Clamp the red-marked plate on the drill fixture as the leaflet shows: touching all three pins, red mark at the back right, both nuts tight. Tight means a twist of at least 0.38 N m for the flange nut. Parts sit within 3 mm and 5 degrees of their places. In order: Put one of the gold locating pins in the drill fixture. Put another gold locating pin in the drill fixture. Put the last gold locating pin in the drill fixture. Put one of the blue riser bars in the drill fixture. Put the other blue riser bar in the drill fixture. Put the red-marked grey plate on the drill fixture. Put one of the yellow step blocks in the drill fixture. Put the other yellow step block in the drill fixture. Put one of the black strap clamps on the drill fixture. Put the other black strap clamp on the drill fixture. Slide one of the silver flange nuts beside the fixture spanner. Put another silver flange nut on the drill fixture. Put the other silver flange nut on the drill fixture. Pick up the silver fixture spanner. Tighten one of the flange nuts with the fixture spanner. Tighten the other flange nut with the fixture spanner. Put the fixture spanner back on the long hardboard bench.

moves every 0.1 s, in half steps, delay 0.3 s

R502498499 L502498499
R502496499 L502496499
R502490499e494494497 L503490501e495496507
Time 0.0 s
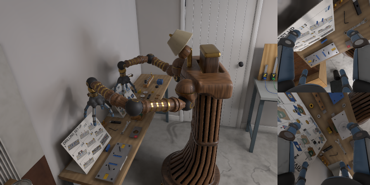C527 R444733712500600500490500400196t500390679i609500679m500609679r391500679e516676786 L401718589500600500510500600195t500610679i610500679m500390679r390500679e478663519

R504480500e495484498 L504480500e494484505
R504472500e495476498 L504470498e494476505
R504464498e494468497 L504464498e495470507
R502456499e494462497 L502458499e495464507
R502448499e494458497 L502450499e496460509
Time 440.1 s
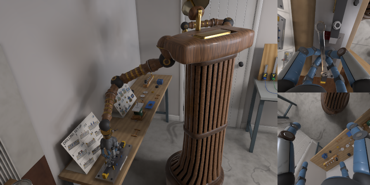C527 R604667773501600500406501533196t500390679i609500679m500609679r391500679e708599773 L422781544501600500582499557020t500518677i525498677m502478678r481502677e440672639

L511498499500508500500
L514498497500512500500
L512498498500510500500
hold
hold
hold
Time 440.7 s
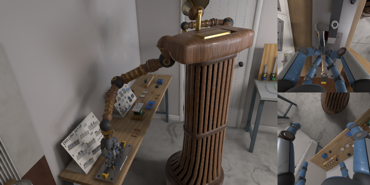C527 R604667773501600500406501533196t500390679i609500679m500609679r391500679e708599773 L423781544501600500586499551020t500518677i525498677m502478678r481502677e440673639

L506496499500502500500
L512496496500508500500
L516498496500512500500
L516498496500512500500
L516496496500512500500e501502502
L518498495500514500500e501502502
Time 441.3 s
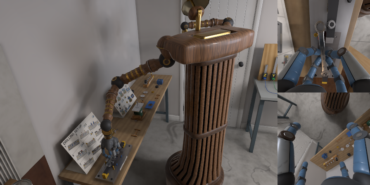C527 R604667773501600500406501533196t500390679i609500679m500609679r391500679e708599773 L424781544501600500588499548020t500518677i525498677m502478678r481502677e440674639

L521498493500514500500t501491495r512490493e504506503
L502496499500498500500e502502504
hold
Lt501492495r511490494
hold
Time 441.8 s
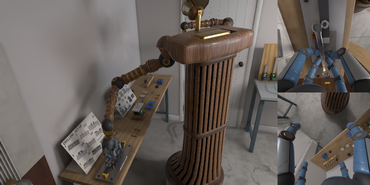C527 R604667773501600500406501533196t500390679i609500679m500609679r391500679e708599772 L425781544499600500593501537019t500515675i525494677m501477678r482502677e441675639

L504498498499500498500
hold
L502498499
L496498500500492500500t501492496
L494498501500490500500
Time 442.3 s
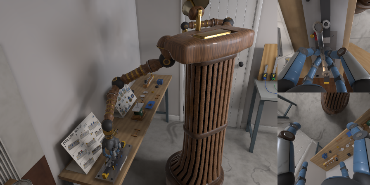C527 R604667773501600500406501533196t500390679i609500679m500609679r391500679e708599773 L425781544500600500591500541019t500516676i525496677m501477678r481502677e441675639

hold
hold
hold
hold
L502496499
